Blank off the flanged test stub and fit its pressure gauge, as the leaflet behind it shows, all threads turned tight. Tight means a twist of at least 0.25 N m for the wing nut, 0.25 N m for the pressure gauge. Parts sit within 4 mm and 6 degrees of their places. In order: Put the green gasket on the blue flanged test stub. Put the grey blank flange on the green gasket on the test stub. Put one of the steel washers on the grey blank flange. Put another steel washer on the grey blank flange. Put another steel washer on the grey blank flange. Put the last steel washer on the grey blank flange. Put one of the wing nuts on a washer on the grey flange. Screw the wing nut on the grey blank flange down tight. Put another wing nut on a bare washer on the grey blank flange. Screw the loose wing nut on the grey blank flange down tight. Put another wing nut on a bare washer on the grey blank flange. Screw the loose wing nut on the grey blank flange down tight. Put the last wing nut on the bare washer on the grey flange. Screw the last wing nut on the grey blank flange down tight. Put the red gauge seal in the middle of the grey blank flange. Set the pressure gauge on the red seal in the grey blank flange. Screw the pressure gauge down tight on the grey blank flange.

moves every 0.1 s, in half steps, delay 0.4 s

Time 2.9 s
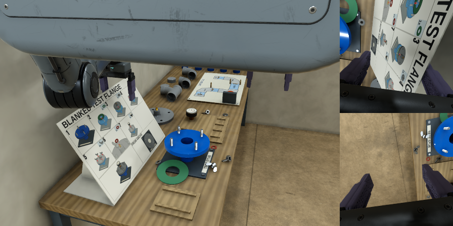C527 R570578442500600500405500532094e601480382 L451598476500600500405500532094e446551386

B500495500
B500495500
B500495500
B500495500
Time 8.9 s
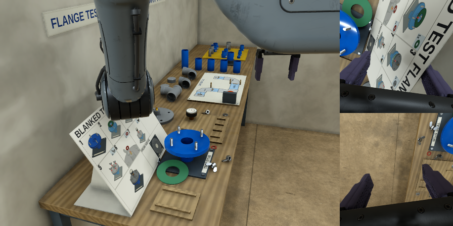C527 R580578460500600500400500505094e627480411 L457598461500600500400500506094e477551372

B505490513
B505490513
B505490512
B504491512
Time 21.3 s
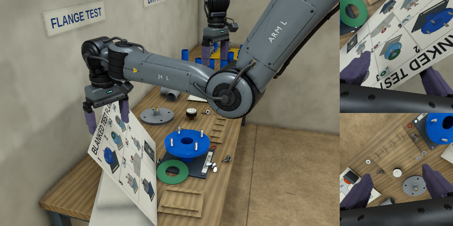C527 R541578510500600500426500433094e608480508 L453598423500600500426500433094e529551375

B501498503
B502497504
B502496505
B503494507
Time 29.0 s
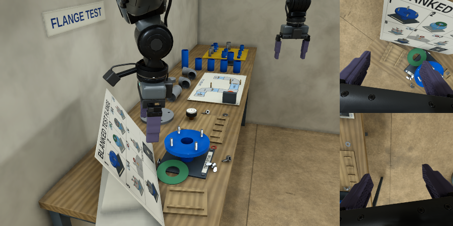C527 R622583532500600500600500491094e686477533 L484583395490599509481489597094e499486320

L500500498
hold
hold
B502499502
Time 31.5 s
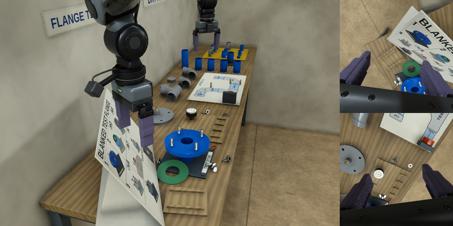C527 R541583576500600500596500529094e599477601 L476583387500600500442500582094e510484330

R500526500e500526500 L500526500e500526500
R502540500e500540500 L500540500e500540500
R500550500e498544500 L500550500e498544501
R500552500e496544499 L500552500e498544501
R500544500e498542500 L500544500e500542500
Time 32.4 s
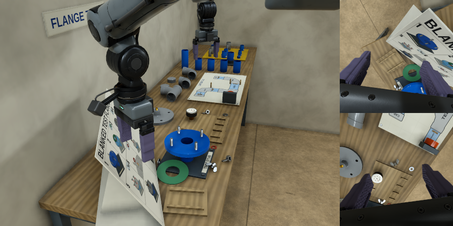C527 R540595576500600500596500529094e598487601 L476594387500600500442500581094e510494330

R500528500e504538499 L500530500e503538497
R500512500e506524500 L500512500
hold
hold
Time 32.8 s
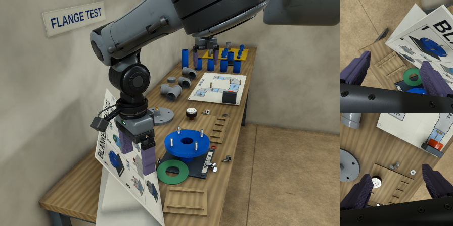C527 R540603576500600500596500529094e598497601 L476603387500600500442500582094e510503330

hold
hold
E499500
E483502
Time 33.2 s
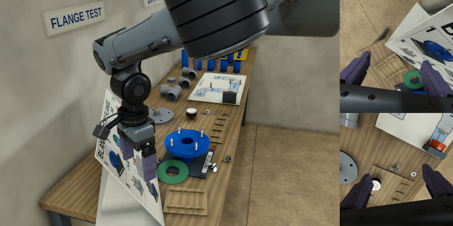C527 R540607576500600500596500529094e599502601 L476607387500600500442500582094e510508330

E454505
E422509
E400512
E397513
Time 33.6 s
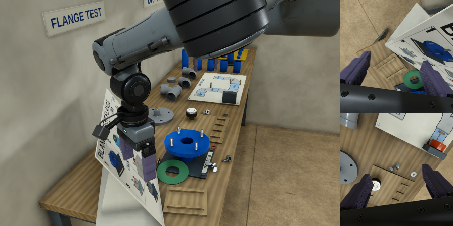C527 R540607576500600500596500529094e599502601 L476607387500600500442500582094e510508330

E414511
E446507
hold
hold
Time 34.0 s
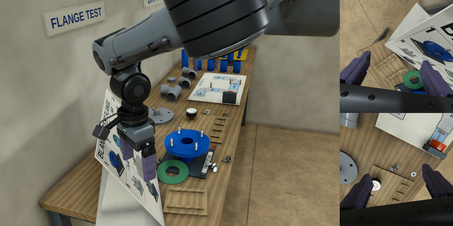C527 R540607576500600500596500529094e599502601 L476607387500600500442500582094e510508330

hold
hold
hold
hold
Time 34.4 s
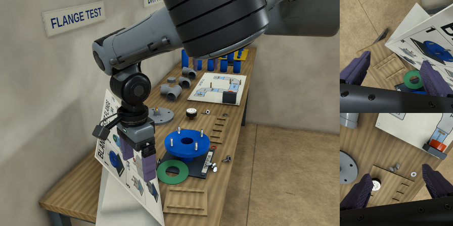C527 R540607576500600500596500529094e599502601 L476607387500600500442500582094e510508330

L511504502504494499460
L527508504509488497460
L548514505519476494460
L562518508529464492500
L569520510537452485500
L569518510543446479472
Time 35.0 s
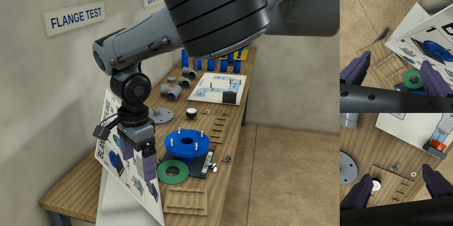C527 R540607576500600500596500529094e599502601 L477607388500600501441499580094e511508330

L563516510546444474500
L558514510544444468500
L554512509543446464500
L549512508543450460500
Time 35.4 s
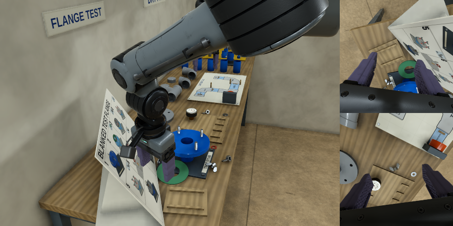C527 R540607576500600500596500529094e599502601 L489611389505598522422490561064e523505323

L547512507543454453500
L545510508542458450500
L542508507538464451500
L537508504533470455500
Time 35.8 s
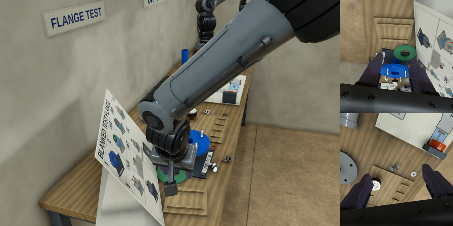C527 R540607576500600500596500529094e599502601 L501614391509586551404495526051e533500318

L527506504526478466500
L516502503518488477500
L507500502507494489500
hold
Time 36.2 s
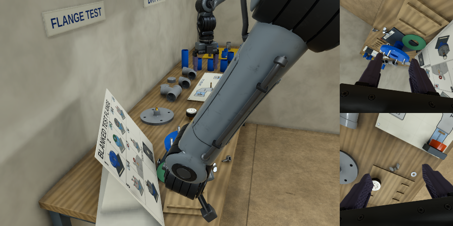C527 R540607576500600500596500529094e599502601 L512616393513558581405531493051e531503319

L500502500500500500500
hold
hold
B500501500
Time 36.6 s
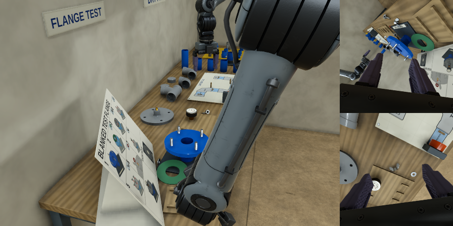C527 R540607576500600500596500529094e599502601 L516617394514543589414550489051e528508321

B504506500
B513515500
B522525500
B530534500
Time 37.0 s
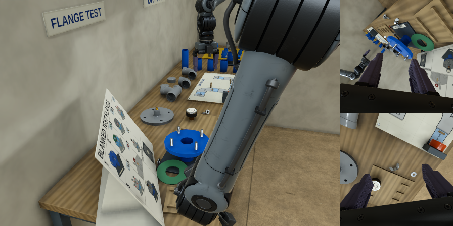C527 R540607576500600500596500529094e599502601 L516617394514543589414550489051e528508321

L497498497 B536541500
B539544500
B539545501
B538544501
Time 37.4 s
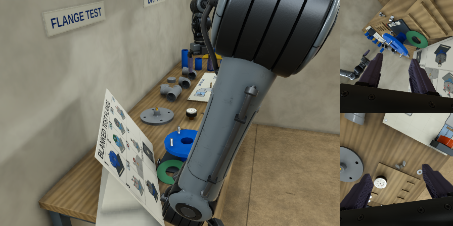C527 R534607572500600500596500529094e593502597 L510618390514543589414550489051e521508317

B534539500
B529532500
B521524500
B512514500
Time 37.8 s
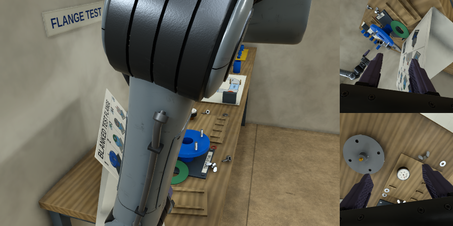C527 R509607558500600500596500529094e571502585 L485617375513543589414550489051e499508304

hold
R505500502
hold
hold
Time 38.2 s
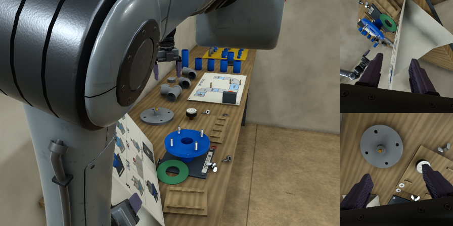C527 R494607549500600500596500529094e554502575 L470617367513543589414550489051e482508294

hold
hold
L502506512500500500496
L503512527
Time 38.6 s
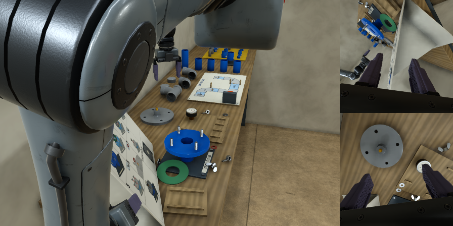C527 R494607549500600500596500529094e553502574 L470617367514543589414550489051e481508294

L507520546
L510528560
L510530566
L509530563500500500496
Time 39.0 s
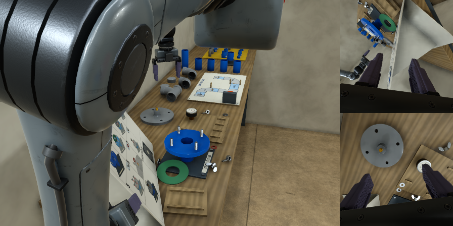C527 R494607549500600500596500529094e552502574 L470618368513543589414550489051e481509294

L509524550
L505518539500498500496
L504512524
L503508514498500501495
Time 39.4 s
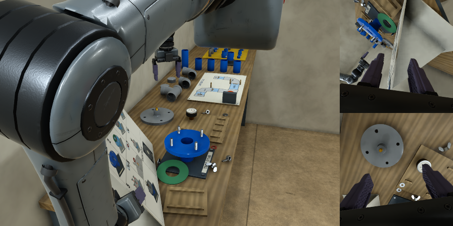C527 R494607549500600500596500529094e552502574 L471623379514543589414550489047e476516297

L500504506
L499500503500500500500
L500500500
L500500500500500500496
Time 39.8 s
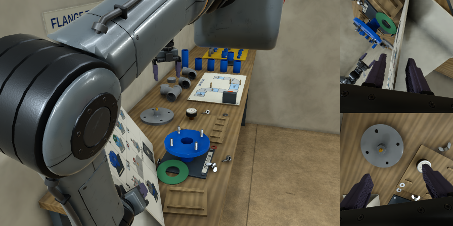C527 R494607549500600500596500529094e552502574 L473628388513543589414550489039e472522301

hold
L500500500500500500496
hold
L500500500500500500496
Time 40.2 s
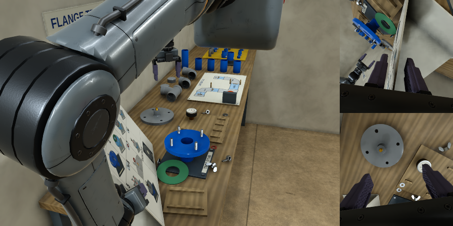C527 R494607549500600500596500529094e552502574 L473628389513543589414550488030e472523301

hold
L500500500500500500496
hold
L500500500500500500496
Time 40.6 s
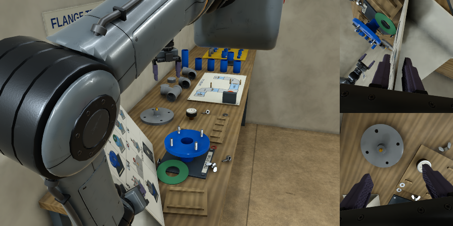C527 R494607549500600500596500529094e552502574 L473628389513544589414550488022e472523301

hold
L500500500500500500496
hold
L500500500500500500497
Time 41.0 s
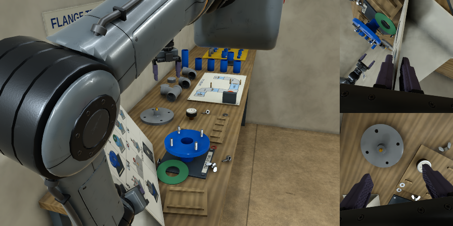C527 R494607549500600500596500529094e552502574 L473628389513544589414550488014e472523301

hold
hold
hold
L496500501500502500500
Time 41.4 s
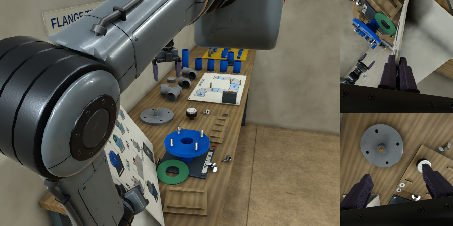C527 R494607549500600500596500529094e552502574 L473628389513544589414550488009e472523301

L492500503
L485500507500504500500
L479500512500506500500
L468500517500510500500
L463500523500512500500
L459500529500514500500
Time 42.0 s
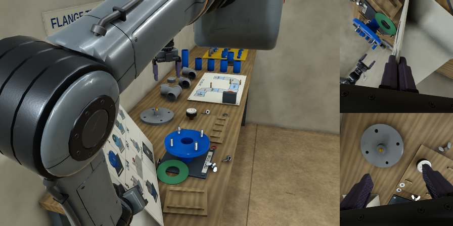C527 R494607549500600500596500529094e552502574 L472628389514543589414550489008e472523301

L455500530500516500500e462508530
L452498533500516500500e457510536
L453498535502516499500
L457500536502518499500
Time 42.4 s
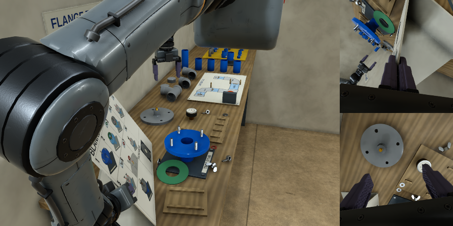C527 R494607549500600500596500529094e552502574 L467628392519544588414550494008e468524304

L458500538502518499500
L459498539502516499500
L460498539500516500500
L462500538500516500500
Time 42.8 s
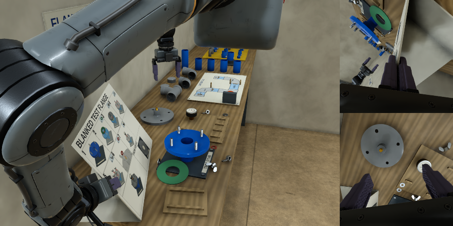C527 R494607549500600500596500529094e552502574 L456628399530544585414550505008e460526311

L463500540502516499500
L467500539502514499500
L472498535502514499500
L479498526502512499500
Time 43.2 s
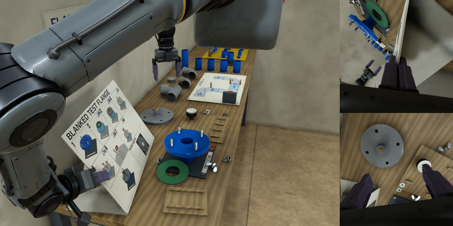C527 R494607549500600500596500529094e552502574 L448628406540544581415550515008e451529321

L484498522500508500500
L490500514500504500500
L494500508
L497500503502502499500
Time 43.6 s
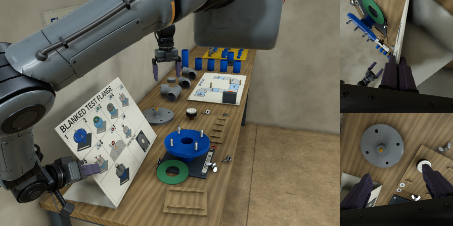C527 R494607549500600500596500529094e552502574 L440628415550543575417550525008e444531332

hold
hold
hold
L500500500500500500500
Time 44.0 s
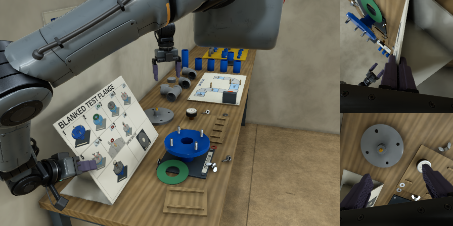C527 R494607549500600500596500529094e552502574 L437628419552544573418550528008e442532337

hold
L502500499500500500533
hold
hold
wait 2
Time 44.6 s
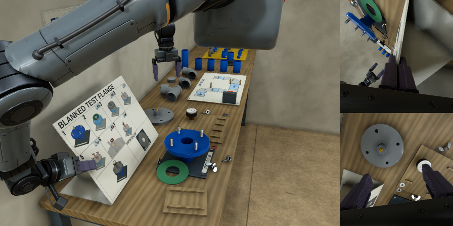C527 R494607549500600500596500529094e552502574 L437628419553544573418550529008e441532338

hold
hold
hold
hold
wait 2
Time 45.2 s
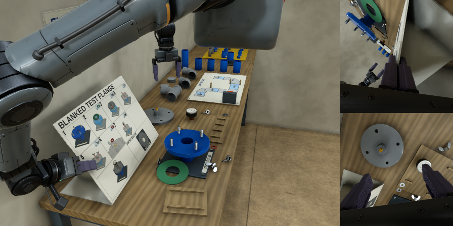C527 R494607549500600500596500529094e552502574 L437628419552544573418550529013e442532338

hold
L496498495
L492492488
L482486477
L473480465
L470472449498502505500
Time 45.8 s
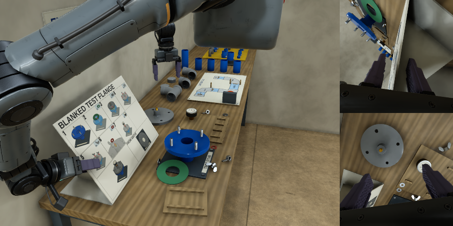C527 R494607549500600500596500529094e552502574 L437628419553543573418550529041e441532338

L471468438494504513500
L475468426485508524500e499428460
L486472416475514538500e508414449
L497472410466518550500e529422431
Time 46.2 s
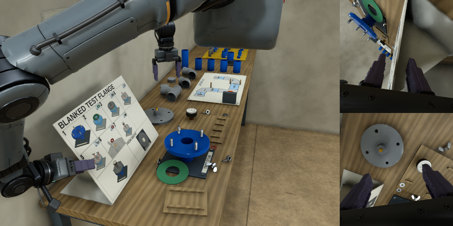C527 R494607549500600500596500529094e552502574 L433625414553544573418550529041e441529336

L504474408462524555500e551444421
L506474405457528555500e556460428
L505472403454530552500
L502470406454532550500
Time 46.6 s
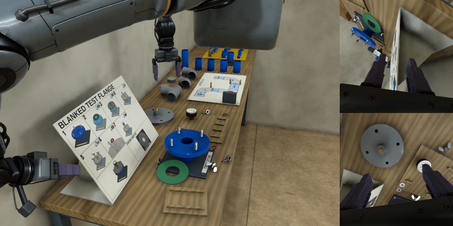C527 R494607549500600500596500529094e553502574 L428618398547561564412537529041e442514327

L503474410454532545500
L502478425461526534500
L501484447470518523500e520502485
L500490468482512515500
